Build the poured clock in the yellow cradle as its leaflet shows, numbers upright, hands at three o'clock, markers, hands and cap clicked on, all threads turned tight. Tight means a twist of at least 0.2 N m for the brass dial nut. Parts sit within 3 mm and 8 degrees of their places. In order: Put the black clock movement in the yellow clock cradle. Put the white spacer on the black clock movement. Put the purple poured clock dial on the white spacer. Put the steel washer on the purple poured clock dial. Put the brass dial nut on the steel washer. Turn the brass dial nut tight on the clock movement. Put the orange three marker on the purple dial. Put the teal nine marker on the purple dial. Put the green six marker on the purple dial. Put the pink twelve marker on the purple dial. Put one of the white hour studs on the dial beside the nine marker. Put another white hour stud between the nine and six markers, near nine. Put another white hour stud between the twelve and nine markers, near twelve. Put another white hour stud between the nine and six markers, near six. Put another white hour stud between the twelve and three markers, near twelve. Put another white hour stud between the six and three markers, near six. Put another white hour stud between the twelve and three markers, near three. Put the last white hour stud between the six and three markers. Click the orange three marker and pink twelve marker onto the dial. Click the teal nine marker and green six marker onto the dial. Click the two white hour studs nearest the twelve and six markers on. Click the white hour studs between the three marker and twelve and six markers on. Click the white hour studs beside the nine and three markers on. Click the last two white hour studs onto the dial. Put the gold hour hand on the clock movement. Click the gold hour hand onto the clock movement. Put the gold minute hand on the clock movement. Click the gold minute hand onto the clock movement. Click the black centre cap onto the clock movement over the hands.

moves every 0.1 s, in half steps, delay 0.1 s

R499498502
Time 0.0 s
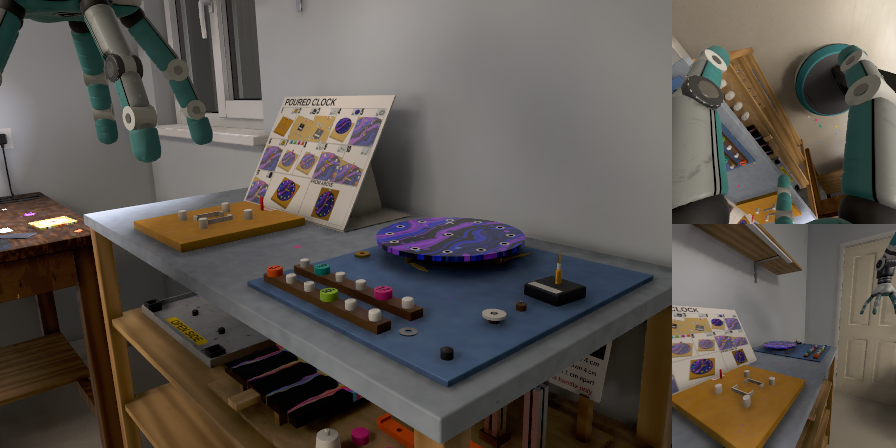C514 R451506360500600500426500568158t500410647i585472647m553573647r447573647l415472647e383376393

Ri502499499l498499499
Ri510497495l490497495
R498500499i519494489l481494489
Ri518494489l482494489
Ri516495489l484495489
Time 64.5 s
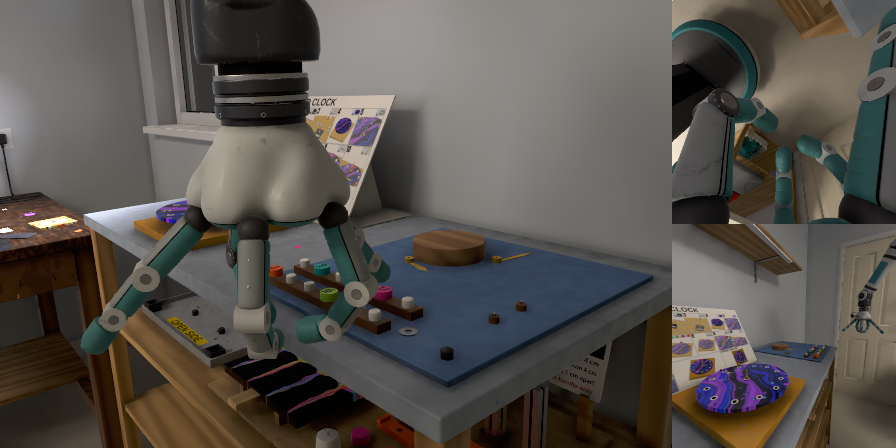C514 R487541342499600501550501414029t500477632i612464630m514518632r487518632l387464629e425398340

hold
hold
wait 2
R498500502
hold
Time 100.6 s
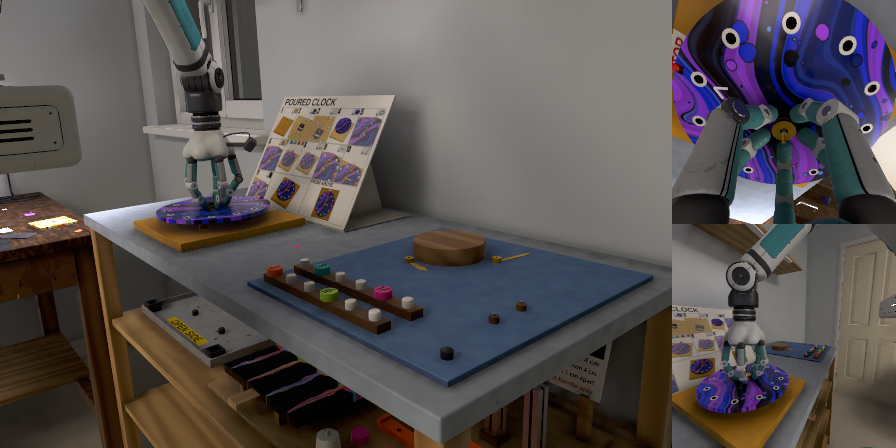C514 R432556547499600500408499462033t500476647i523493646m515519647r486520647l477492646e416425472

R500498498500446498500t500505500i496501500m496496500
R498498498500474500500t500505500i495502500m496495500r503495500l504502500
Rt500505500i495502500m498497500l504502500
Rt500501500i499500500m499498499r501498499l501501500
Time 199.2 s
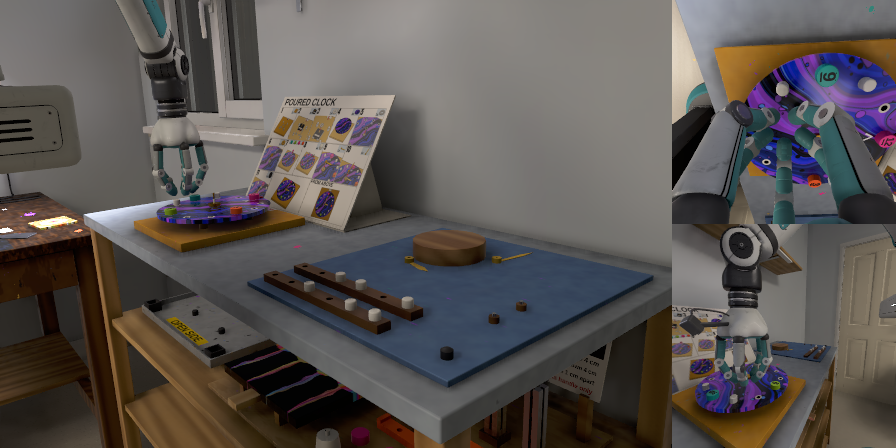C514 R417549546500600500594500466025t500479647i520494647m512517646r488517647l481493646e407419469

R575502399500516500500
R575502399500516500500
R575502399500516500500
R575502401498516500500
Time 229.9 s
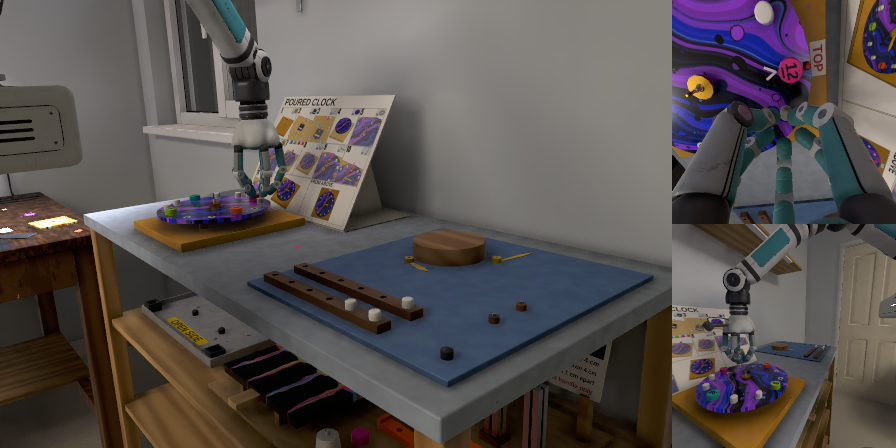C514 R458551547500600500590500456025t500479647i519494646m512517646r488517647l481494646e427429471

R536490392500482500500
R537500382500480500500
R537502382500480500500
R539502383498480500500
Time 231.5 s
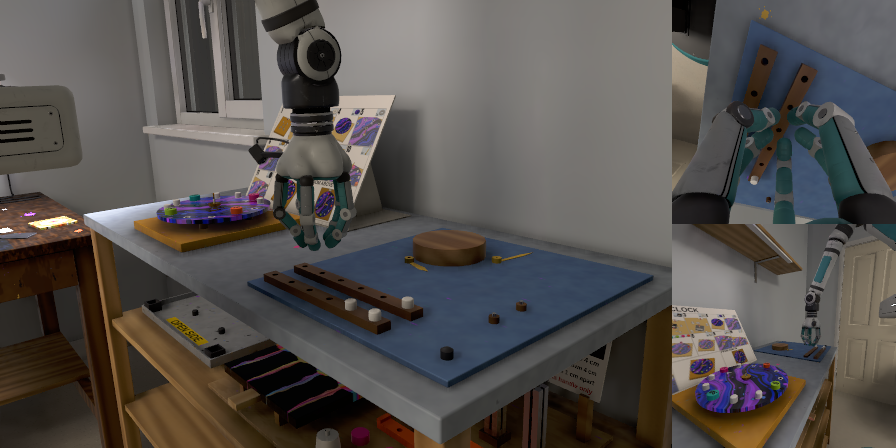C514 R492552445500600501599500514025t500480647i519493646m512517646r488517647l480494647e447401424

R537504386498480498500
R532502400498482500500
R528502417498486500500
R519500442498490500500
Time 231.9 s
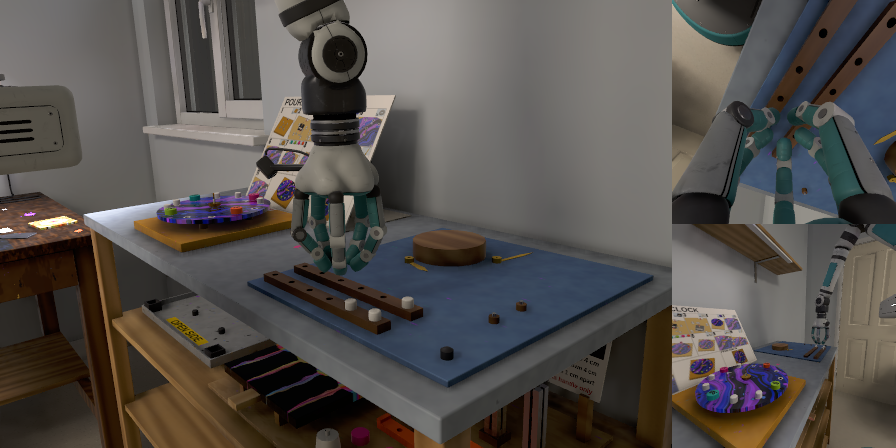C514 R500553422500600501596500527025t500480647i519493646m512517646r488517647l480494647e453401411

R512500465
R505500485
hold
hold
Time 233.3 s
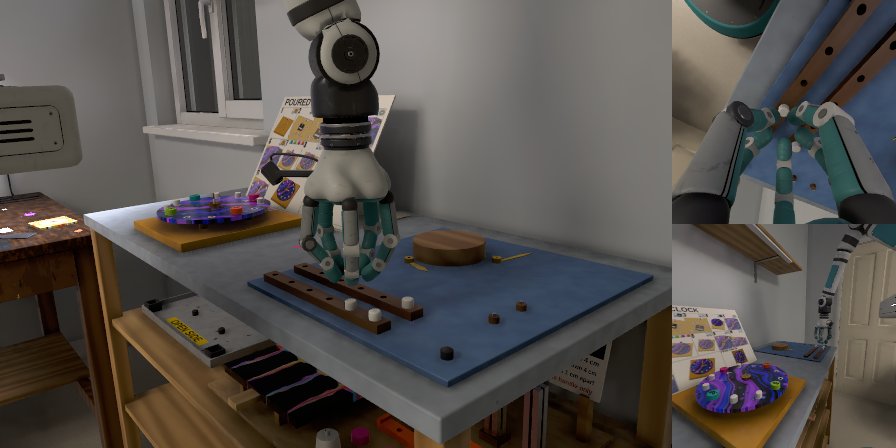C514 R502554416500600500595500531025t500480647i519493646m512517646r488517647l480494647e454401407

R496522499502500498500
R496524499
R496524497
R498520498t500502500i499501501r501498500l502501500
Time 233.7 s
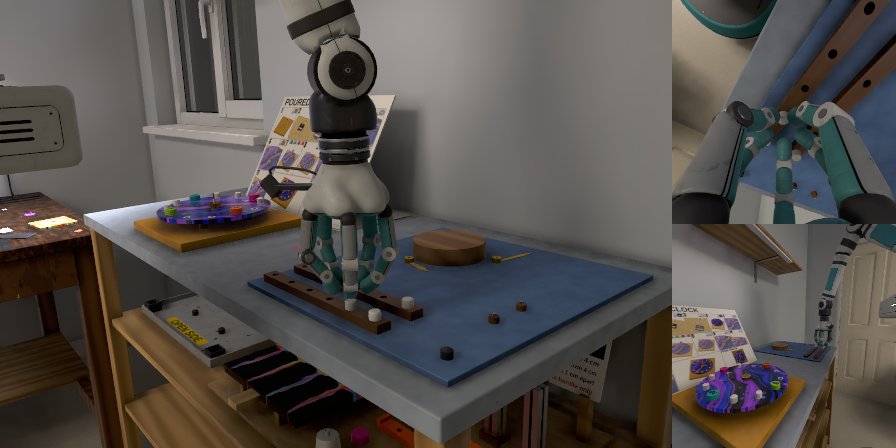C514 R501559416500600501595500531025t500480647i519493646m512517646r488517647l480494647e458404408

R498516500t500506500i496502501m498497501r503496500l505502500
R498510500i496502500m498497500r503496500
R498504500t500506500i494502500m497496500r503495500l505502500
R498502498t500506500i494502500m497495500r503495500l505502500
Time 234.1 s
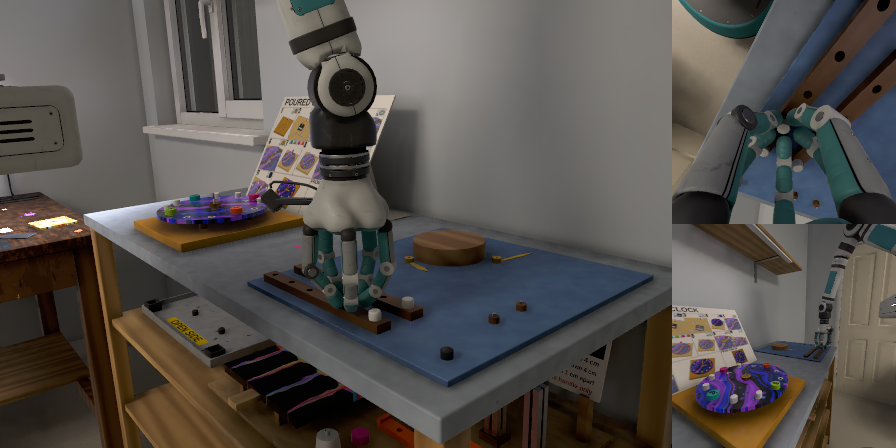C514 R501563416500600501595499531018t500484647i517495647m511515647r490514647l484495647e460407408

Rt500506500i494502500m497496500r503495500l505501500
Rt500501499i494502499m497495499r500499499l506502499
Rt500504498i495501497m498497498r503496497l504501498
R498500500t500507496i491502494m495494495r506492494l508502495
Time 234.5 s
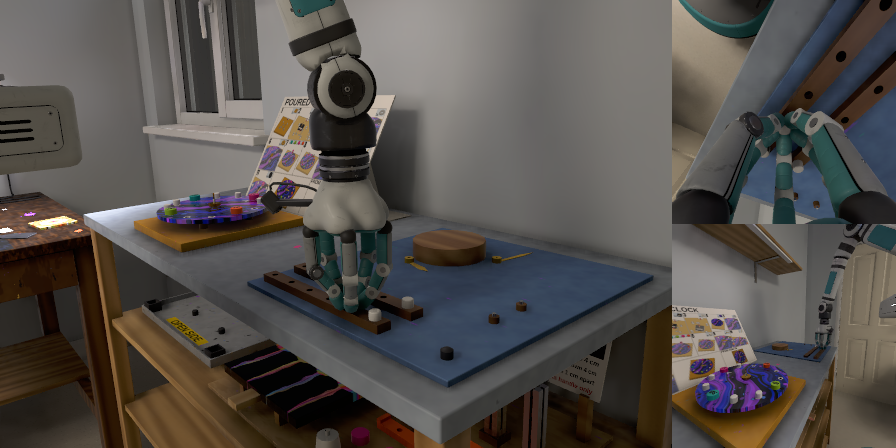C514 R501563416500600501595499531012t500487648i512496648m509512648r491512648l487496648e460407408

R498498500t500511494i487504492m493490493r509488492l512504492
R498486500i486504492m492489493r509487492l513504492
R495474503i487504492
R480468525500494500500m492490493r508488492
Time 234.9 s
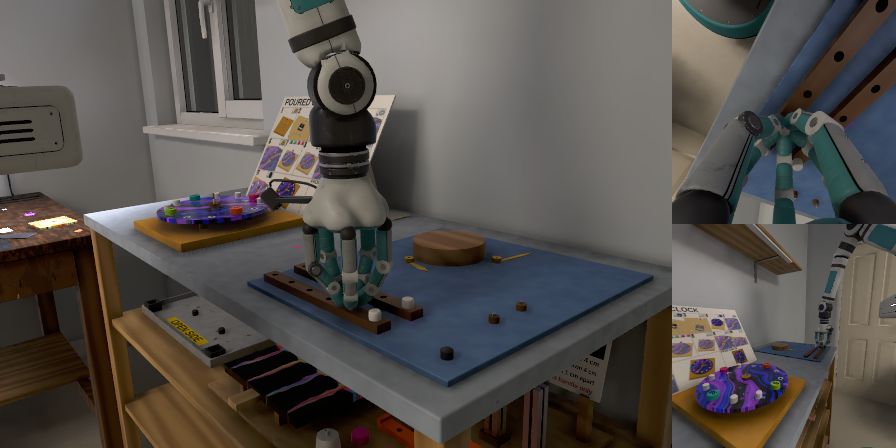C514 R501561416500600501595500531010t500489647i512496647m508511647r492511647l488497647e460406408

R461468552500486500500
R441476578500482500500
R430484594500478500500
R425490601500476500500
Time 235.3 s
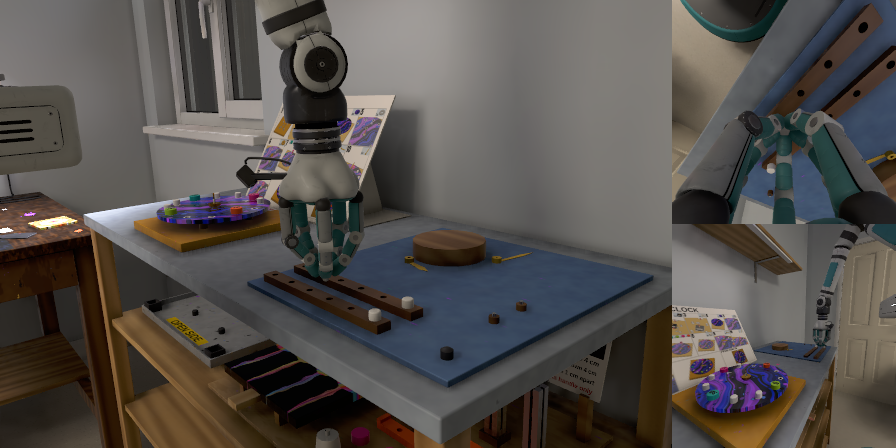C514 R491555430500600500591499542009t500489647i512496647m508511647r492511647l488497647e452401414

R425490601500476500500
R423492601502476502500
R425492601502478502500
R425492601502478500500
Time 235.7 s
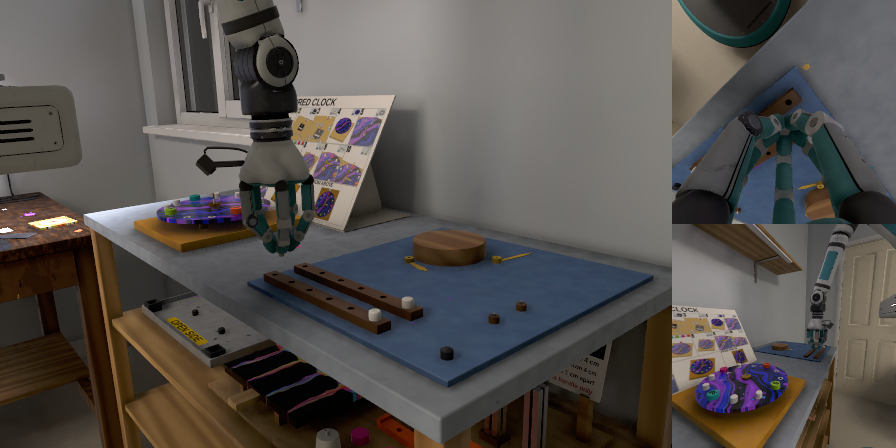C514 R475554453500600499582500558009t500489647i512496647m508511647r492511647l488497647e442398427

R425490601502476500500
R425492601502476502500
R427492602502476502500
R427492602502476502500
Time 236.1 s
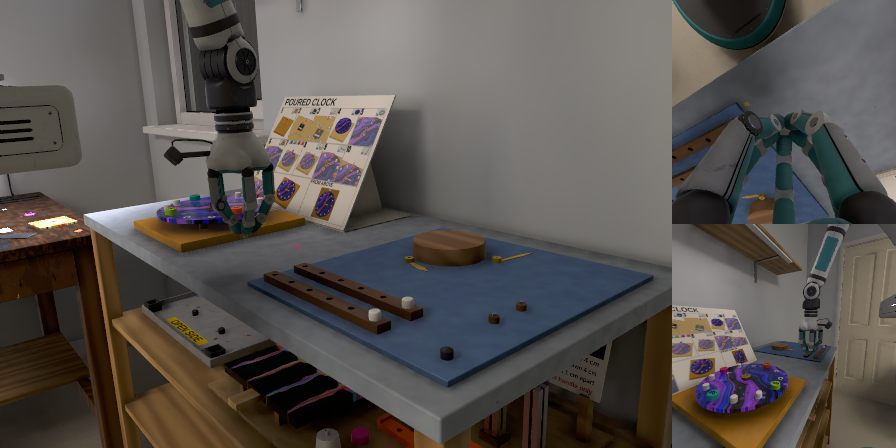C514 R458552476501600499570500572009t500489647i512496647m508511647r492511647l488497647e431398438

R425492601502476502500
R425492601502476502500
R427492602502476500500
R427492602502476500500
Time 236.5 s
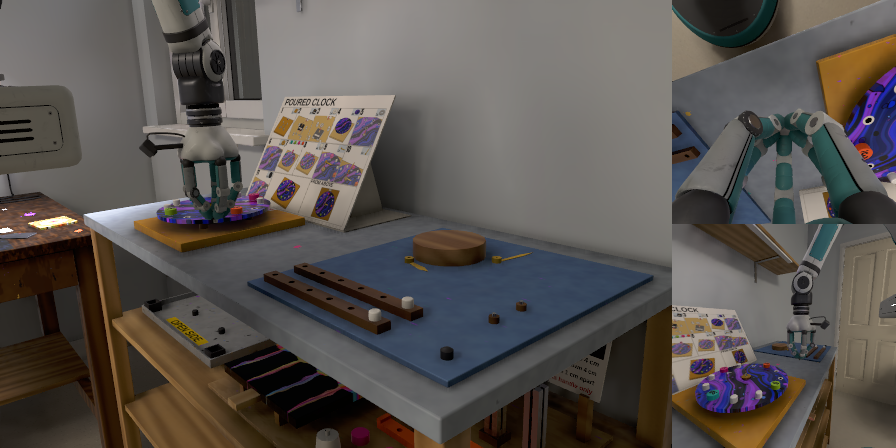C514 R441550499501600499555500583009t500489647i512496647m508511647r492511647l488497647e422401448

R427492598502478502500
R435496587502480502500
R448500571502484502500
R466506545502490500500
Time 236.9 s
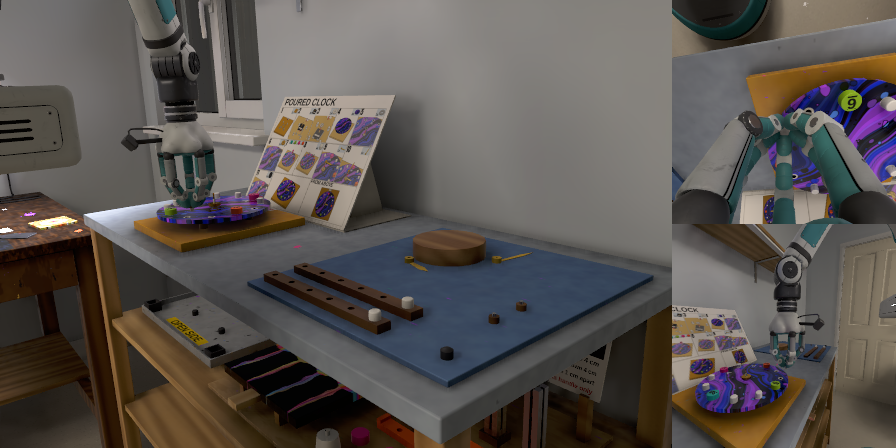C514 R426550520500600499541500591009t500489647i512496647m508511647r492511647l488497647e413406457

R482508521502494500500
R493504507
R500500500
hold
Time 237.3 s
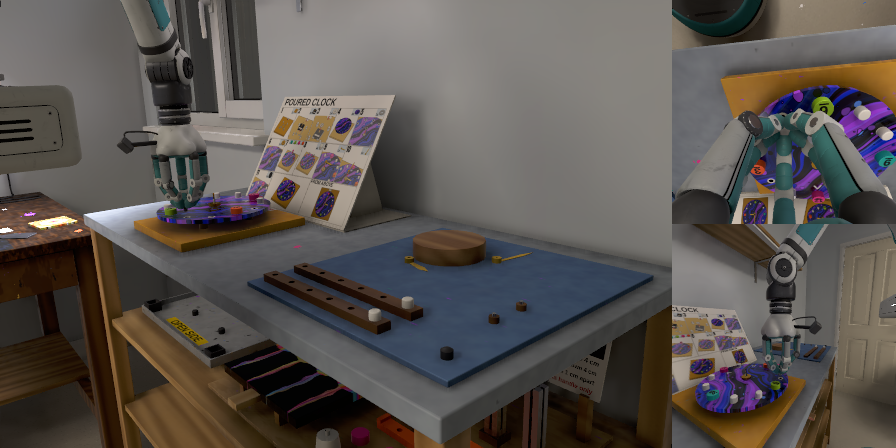C514 R423551525500600500537500593009t500489647i512496647m508511647r492511647l488497647e411409461

hold
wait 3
R501498496
hold
hold
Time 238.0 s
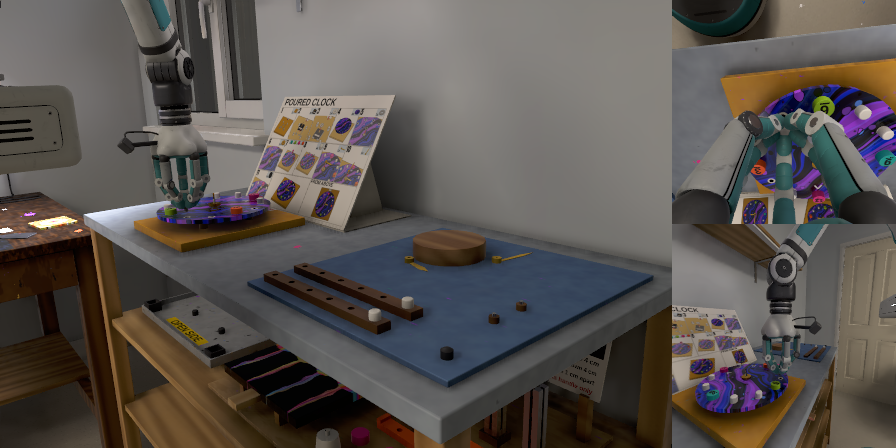C514 R423551524500600500537500593009t500489647i512496647m508511647r492511647l488497647e411409461

hold
R501500496
R501504496
R501510496
R498510498
R498510498
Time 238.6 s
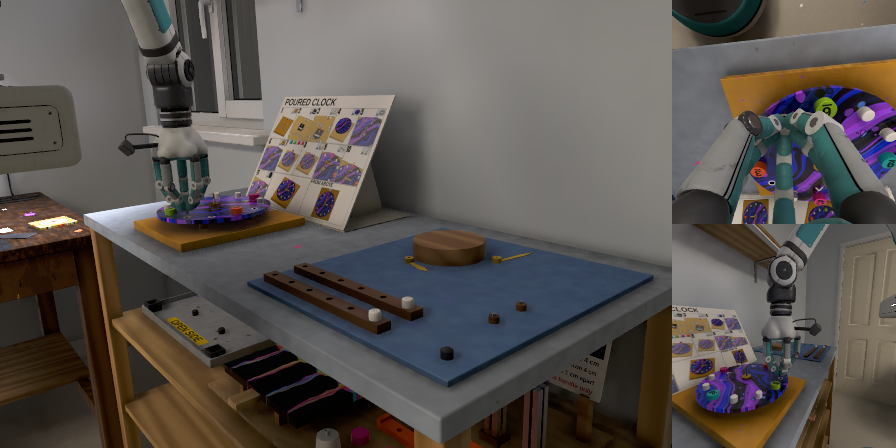C514 R423553524500600500537500593009t500489647i512496647m508511647r492511647l488497647e411410462

R501508496
R501506496
R500504498
R498502498
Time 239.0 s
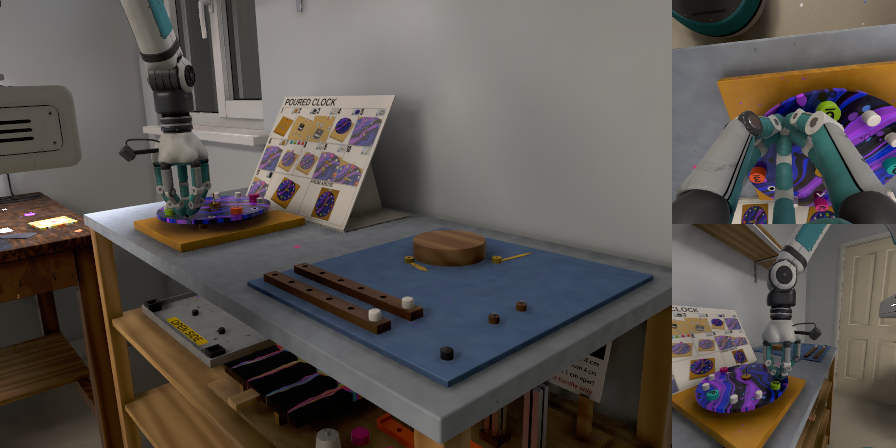C514 R423555524500600500537500593009t500489647i512496647m508511647r492511647l488497647e411411463

hold
hold
Rt500507496i491503494m494493494r506490494l510502494
R500500498t500502499i497501498m498497498r502497498l503501498
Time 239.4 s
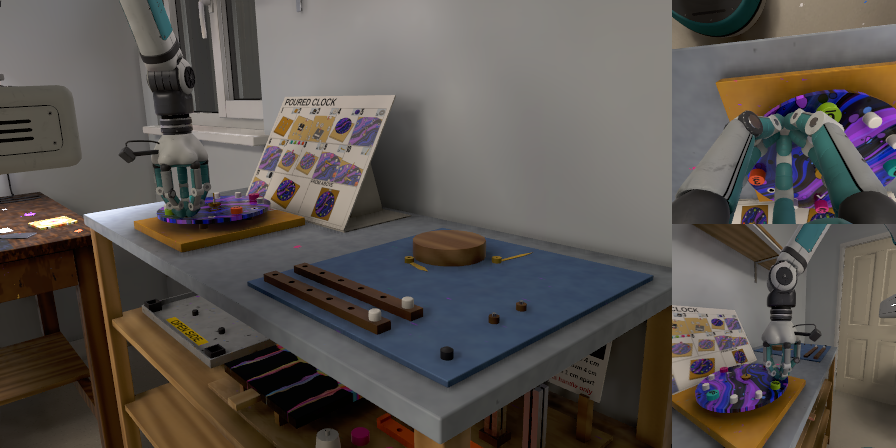C514 R423556524500600500537500593009t500489647i512496647m508511647r492511647l488497647e411412463

Rt500499500i501500500m500501500r500501500l499500500
Rm500501500
R500498498m500501500r500501500l499500500
R501496496t500499500i501500500m501501500r499501500
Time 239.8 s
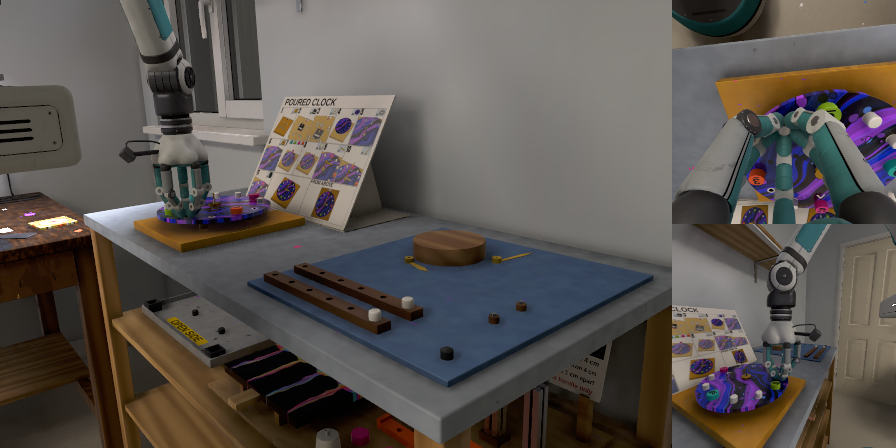C514 R423556524500600500537500593013t500487647i513496647m509512647r491512647l487496647e411412463

R501494496t500497500i503499500m502502500r498502500l497499500
R498492498t500498500i501500500m501501500r499501500l499500500
R498486498t500496500i504499500m502503500r498503500l496499500
R503478494t500494500i505498500m503504500r497504500l495498500
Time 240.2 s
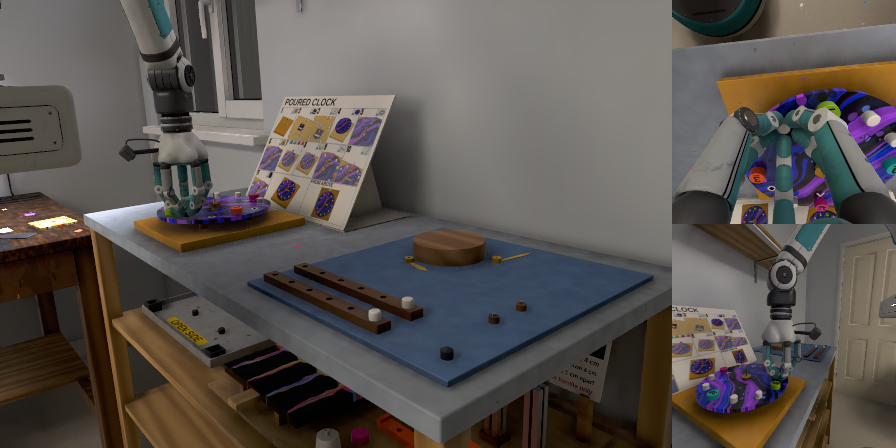C514 R423555524500600500537500593017t500485647i515495647m510513647r490514647l485495647e411411463

R518472475m502503500
R538470453t500497499r499502499
R560478429
R577492413
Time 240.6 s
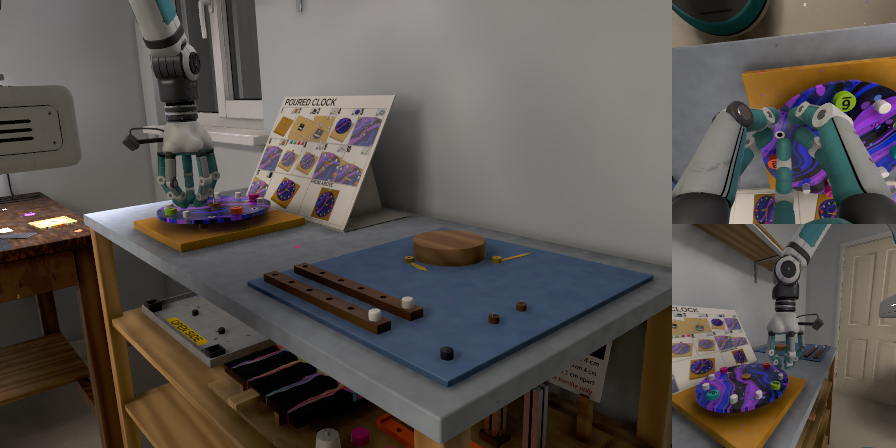C514 R427550519500600500537500593025t500479647i519494647m512516647r488517647l481494647e413406458

R582500406
R582502404i500500499
R582502404
R582502406
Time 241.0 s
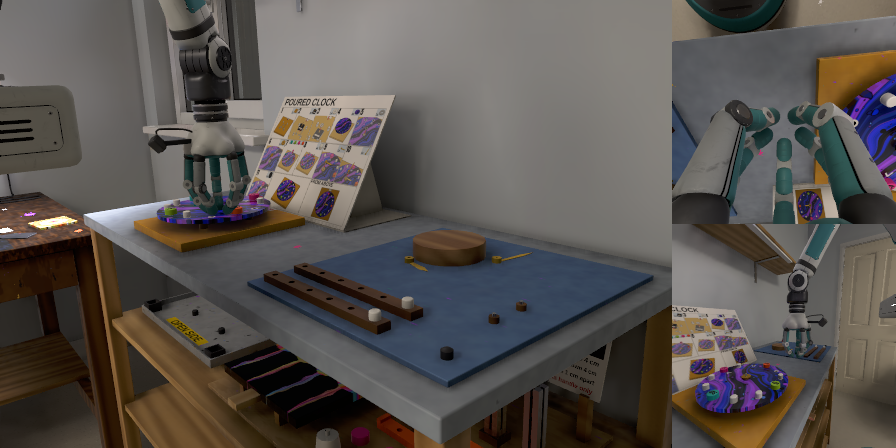C514 R447549497500600501537500593025t500479646i520494647m512517647r488517646l480494647e422401448

R582504406
R582504404
R582504404
R582504404
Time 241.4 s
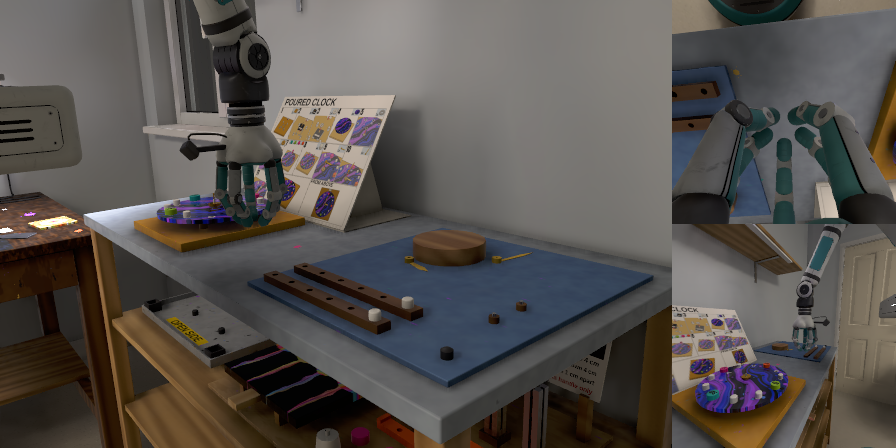C514 R464550479499600501537500593025t500479646i520494646m512517647r488517646l480494647e432399439

R582502406
R582502406
R582504404
R584504404
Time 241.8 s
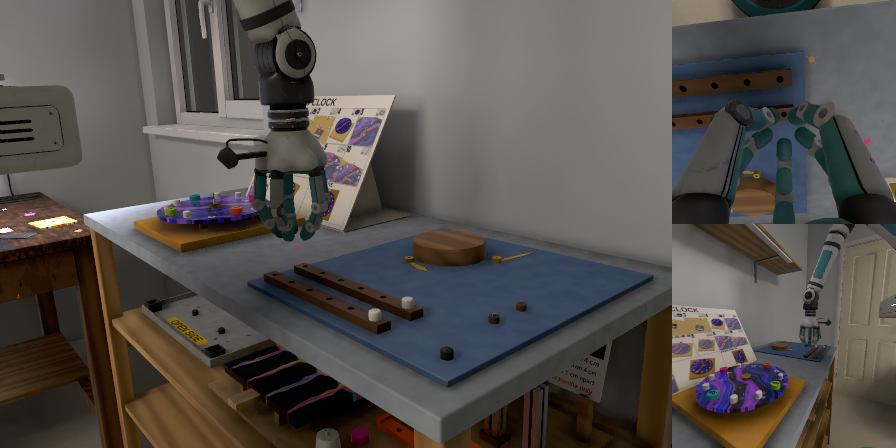C514 R484551455499600501537499593025t500479646i520494646m512517647r488517646l480494647e442399428

R584504404
R584504406
R582504406
R580504408
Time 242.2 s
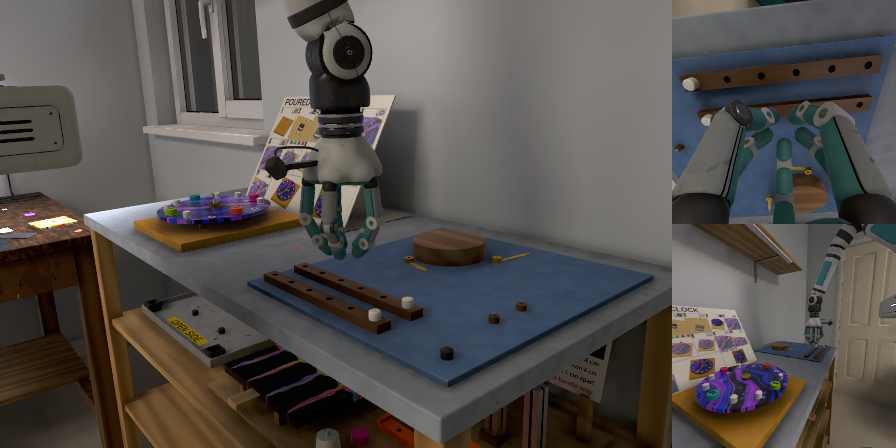C514 R503552434499600501537499593025t500479646i520494646m512517647r488517646l480494647e452402418

R572502418
R560502433
R540502454
R523500473
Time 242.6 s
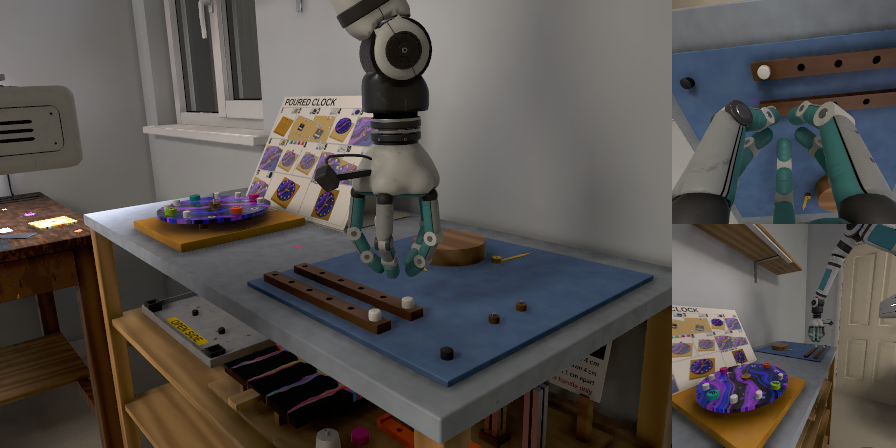C514 R517553417499600501537500593026t500479646i520494646m512517647r488517646l480494647e460406408

R510498487
hold
hold
hold
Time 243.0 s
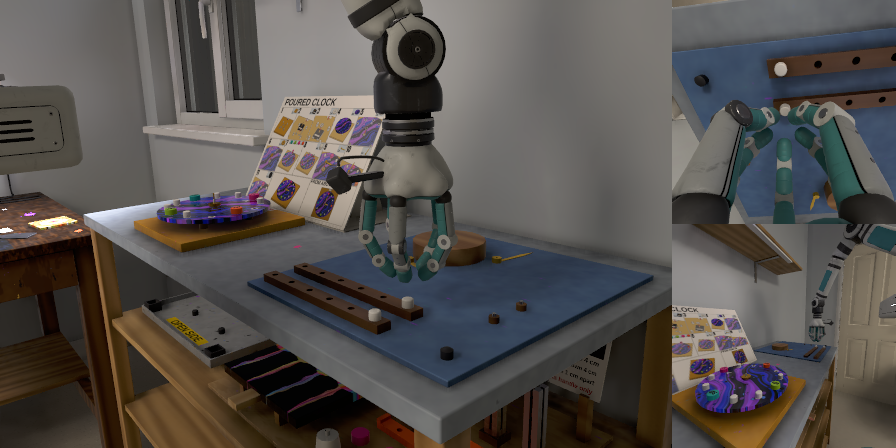C514 R520553415500600500537500593026t500479646i520494646m512517647r488517646l480494647e461408406

hold
hold
R498500502
hold
hold
R498498500
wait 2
R496506497
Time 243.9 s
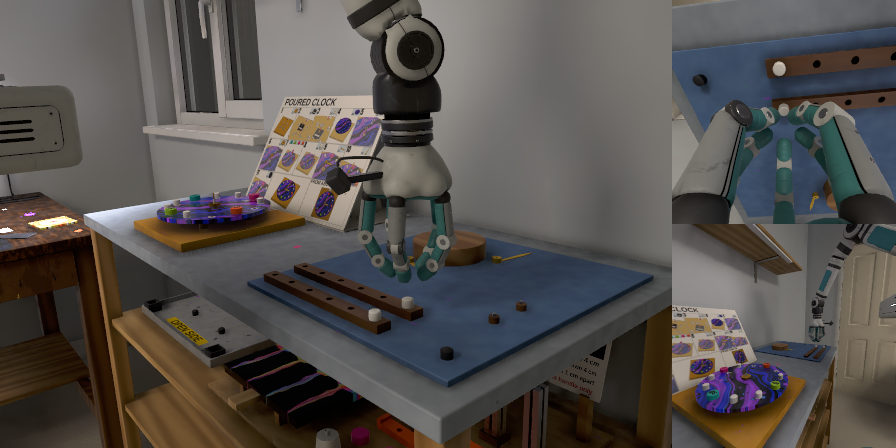C514 R520554416500600500537500593026t500479646i520494646m512517647r488517646l480494647e461408406

R494516497
R494522497
R496524497
R496524497
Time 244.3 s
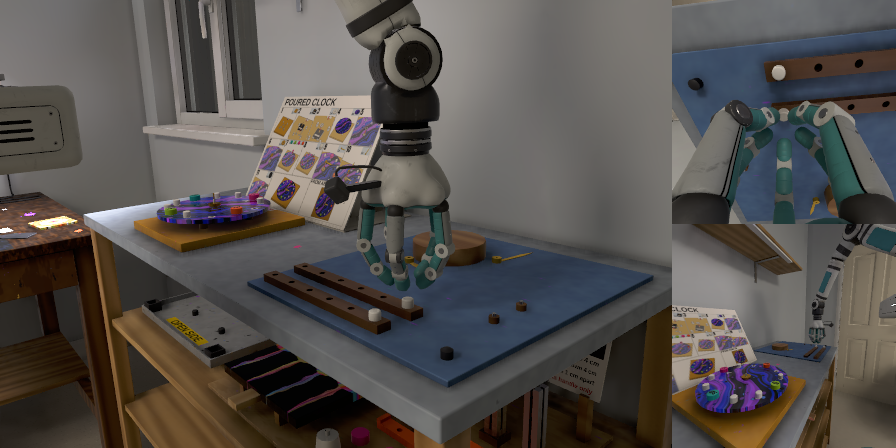C514 R519557415500600500537500593026t500479646i520494646m512517647r488517646l480494647e463409407

R498522500t500501500i499500500m499499500r500499500l503501499
R498518500t500505500i496501500m497496500r502496500l506502499
R498510500
R498504498t500505500i496502500m497496500r503496500l505501500
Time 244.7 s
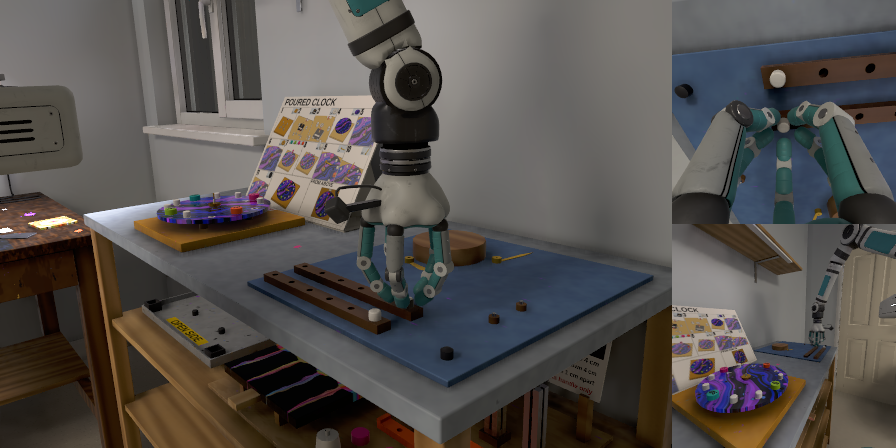C514 R519562415500600500537500593023t500481646i519494646m512516647r488516646l482494646e466413407

Rt500505500i496502500m496495499r503496500l504501500
R498500500t500505500i496502500m497496500r503496500l504501500
Rt500505500i495501500m497496500r503496500l505502500
Rt500499500i495501500m500500499r501500500l500501500
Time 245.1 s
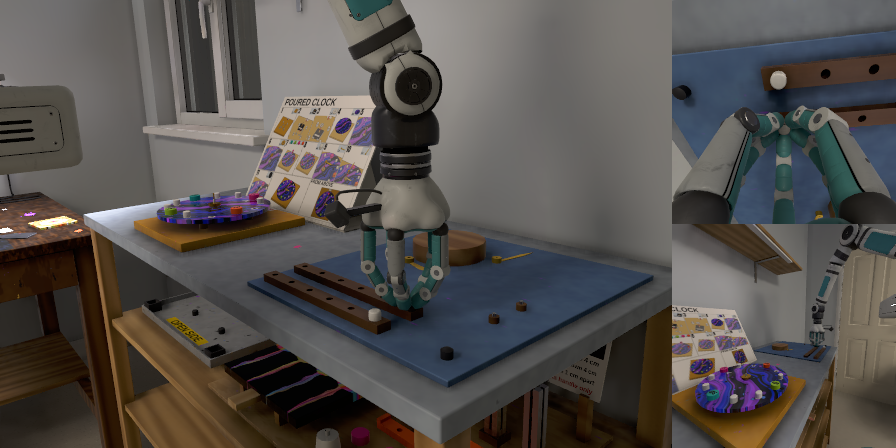C514 R519563415500600500537500593012t500487647i514496647m508511647r491512647l487495647e466413407

Rt500502499i498500499m497497498r502498499l503501499
R498498500t500506496i494502495m494493495r505494495l508503495
R498488500t500510495i490503493m492489493r507490493l512504493
R495474503t500510495i488504493m491488492r508489492l514504492
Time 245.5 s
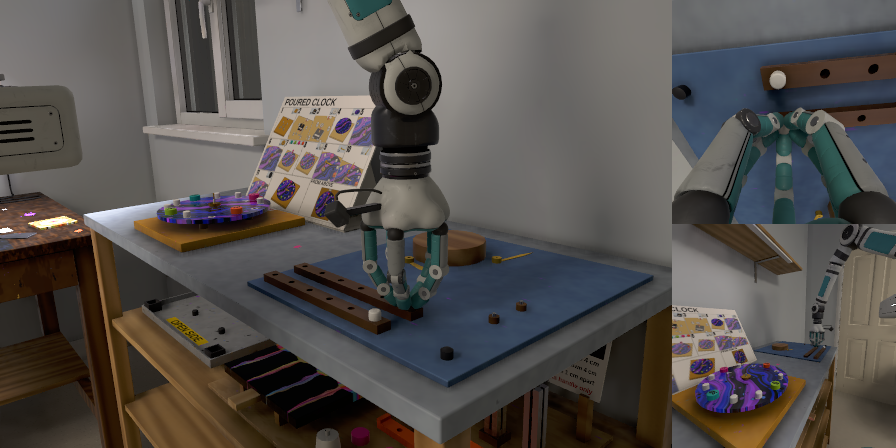C514 R519563415500600500537500593011t500487647i512496647m508511647r492511647l487496647e466413407

R481468529500498500500i489504494l513504492
R466468561500494500500
R451476589500492500500
R442484606500492500500
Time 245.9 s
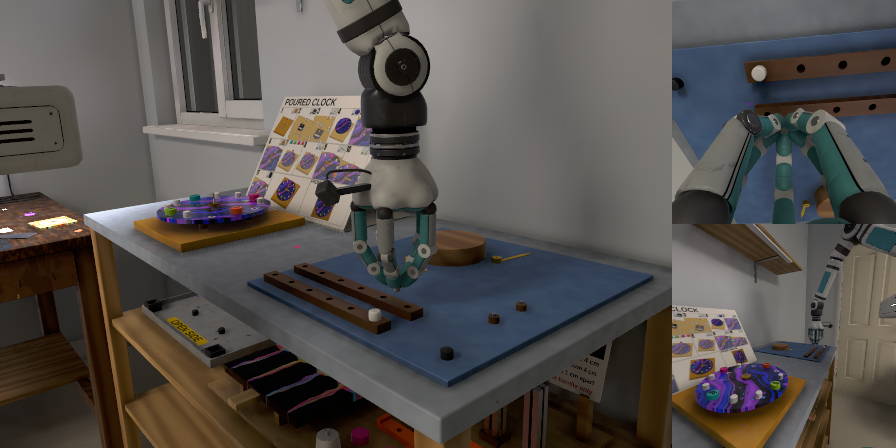C514 R516558420500600500536500593009t500488647i512496646m508510647r492510646l488496647e461408410

R439488614500492500500
R439490614500492500500
R437492613502492500500
R437492613502492500500
